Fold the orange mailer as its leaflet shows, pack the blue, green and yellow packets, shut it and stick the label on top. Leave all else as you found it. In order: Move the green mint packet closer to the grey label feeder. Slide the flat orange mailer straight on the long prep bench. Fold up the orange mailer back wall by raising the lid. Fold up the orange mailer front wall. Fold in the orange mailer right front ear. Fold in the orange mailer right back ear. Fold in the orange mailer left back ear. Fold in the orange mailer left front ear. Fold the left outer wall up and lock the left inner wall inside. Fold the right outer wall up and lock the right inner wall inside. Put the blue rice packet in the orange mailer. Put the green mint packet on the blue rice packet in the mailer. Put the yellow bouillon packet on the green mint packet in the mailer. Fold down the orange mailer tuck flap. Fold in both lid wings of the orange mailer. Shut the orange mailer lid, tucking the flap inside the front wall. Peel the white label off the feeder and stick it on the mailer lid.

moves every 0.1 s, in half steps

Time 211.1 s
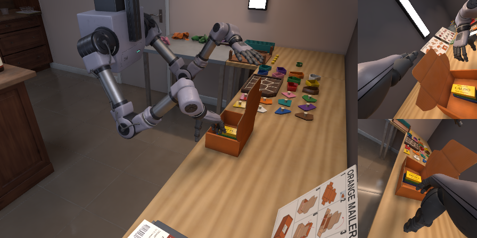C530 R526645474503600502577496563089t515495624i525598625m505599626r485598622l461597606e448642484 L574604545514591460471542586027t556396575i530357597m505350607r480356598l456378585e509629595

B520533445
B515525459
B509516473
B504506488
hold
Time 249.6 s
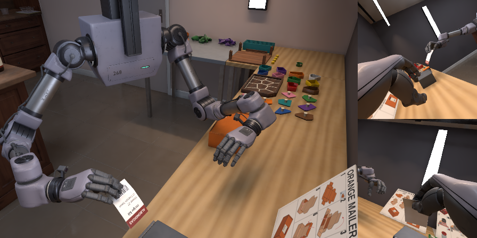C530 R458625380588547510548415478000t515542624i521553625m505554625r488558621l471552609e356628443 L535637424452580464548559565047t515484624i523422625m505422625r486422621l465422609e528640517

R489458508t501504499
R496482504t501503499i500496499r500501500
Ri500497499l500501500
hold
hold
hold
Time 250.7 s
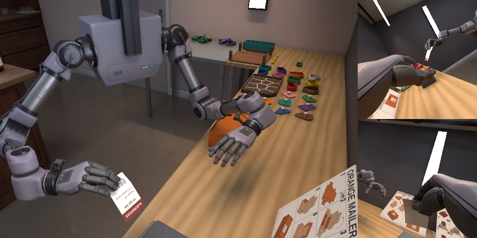C530 R457622381588547510548415478000t515541624i521553625m505554625r488560621l470554609e352624442 L535637424452580464548558565050t571439605i528372611m505375623r484391620l462406606e528640517

Li501490492l494473481
Rl500501500 Lt484481487i501493492m500490491r499487490l497486488
Lt492495497m500492492r499492493l498493493
B499501500
Lt499499499m500498497r499495495 B497504501
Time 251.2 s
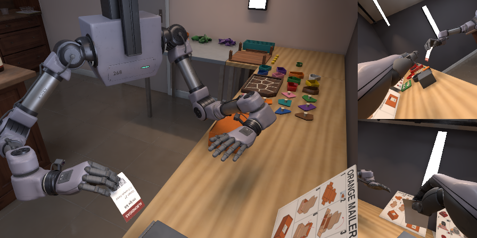C530 R457622381588547510548415478000t515541624i521553625m505554625r488560621l470555609e352624442 L535637424452580464548559565029t556397575i530358597m505347602r480358600l456378586e528640517

B492511502
Lr500498498 B487519503
B481527504
B475534506
B470541507
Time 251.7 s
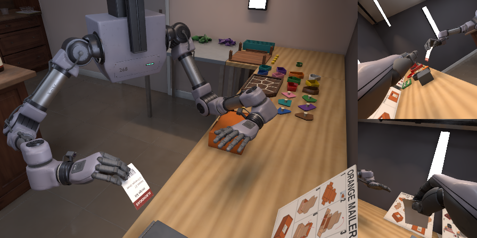C530 R463621393588547511548415479000t515541624i521553625m505554625r488560621l470555609e358624452 L541637436452580463548559566029t555396574i530357597m505347602r480355597l456378585e533640530

B466547508
B462552508
B460554509
B458557510
B457559510
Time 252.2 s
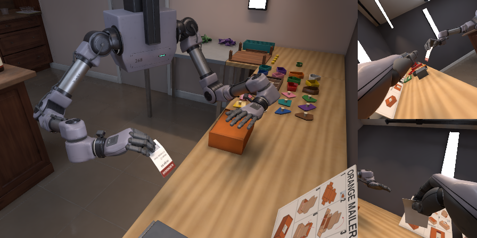C530 R479622425587547514549415480000t515541624i521553625m505554625r488560621l470555609e372624480 L555637471454580462546558567029t555396574i530357597m505347602r480355597l456378585e545640563

B456560510
B458558510
B459556509
B460554509
B464550508
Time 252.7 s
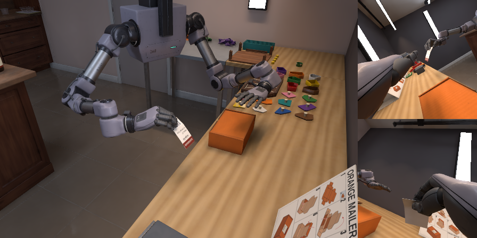C530 R495622461587547517549415482000t515541624i521553625m505554625r488560621l470555609e386624513 L570637509455580460543558569029t555396574i530357597m505347602r480355597l456378585e556640601

B467545508
B472539506
B477532505
B482525504
B487518503
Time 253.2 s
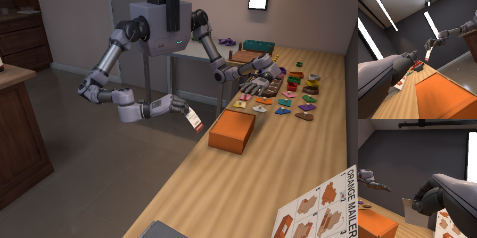C530 R505622484586547519550415483000t515541624i521553625m505554625r488560621l470555609e395624533 L579637534456580459542559570029t555396574i530357597m505347602r480355597l456378585e563640626

B493510502
hold
hold
hold
hold
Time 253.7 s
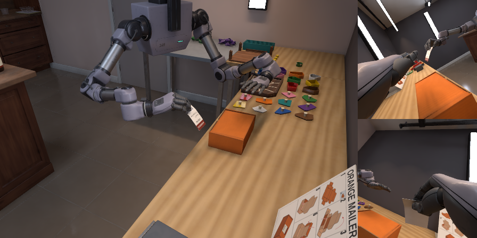C530 R506621486586547519550415483000t515541624i521553625m505554625r488560621l470555609e396624536 L580637537456580459542559570029t555396574i530357597m505347602r480355597l456378585e564640629

hold
hold
hold
R513502507502500499500 L504504502500502497500
R529506518505500496500 L511510504503502495500
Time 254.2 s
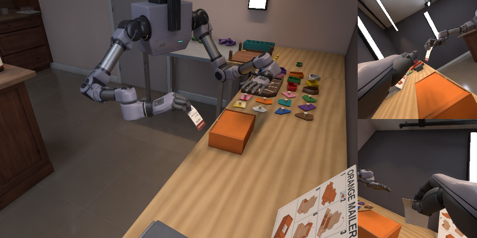C530 R507622487586547519550415483000t515541624i521553625m505554625r488560621l470555609e397625536 L580637537456580459542558569029t555396574i530357597m505347602r480355597l456378585e564640629

R558512535509502493500 L521518507507504489500
R581518548513502490500 L527524509509506483500
R599522557514504489500 L533530512511508479500
R605522560514504489500 L536532513511510479500
R607522561516504488500t502504499i500497499l500501500 L536534513512510480500
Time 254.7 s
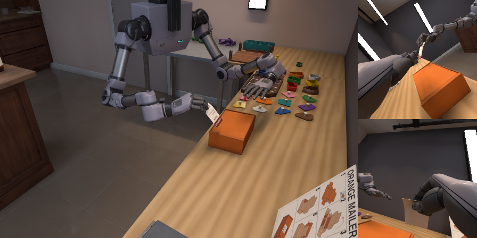C530 R528626499590537522542413473000t515541624i521553625m505554625r488560621l470555609e418643550 L588644540466588468554546571029t555396574i530357597m505347602r480355597l456378585e567637626

R605520562514502489500t502505498i500496498 L536534513512508480500
R600520559515502490500t502506498 L533532510511508479500
R589518552514502492500l500501500 L529528511511508481500
R568516541509502493500t502504499 L521522507509506485500
R544510527506502495500t502505499l500501500 L515514506505504491500
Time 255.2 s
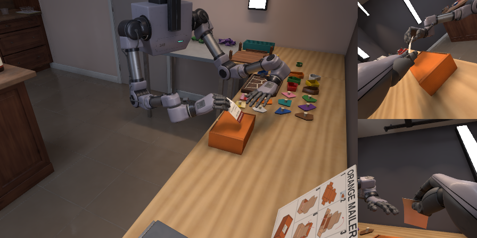C530 R552630513594526524534414462000t516541624i521553625m505554625r488560621l470556609e447652570 L596652543479595479565530570029t555396574i530357597m505347602r480355597l456378585e569633622

R519506511t502504499 L506508501
R505502503t501503499i500497499l500501500 L502502499500500497500
hold
Rl500501500
Rm500499500l500501500
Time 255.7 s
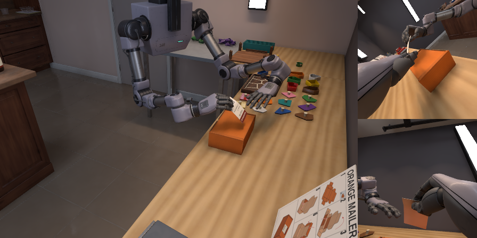C530 R554631515594525524533414460000t516541624i521553625m505554625r488560621l470558609e450652572 L597653543481596480566528570029t555396574i530357597m505347602r480355597l456378585e569633622

hold
R499500498
hold
R499500498
hold
hold
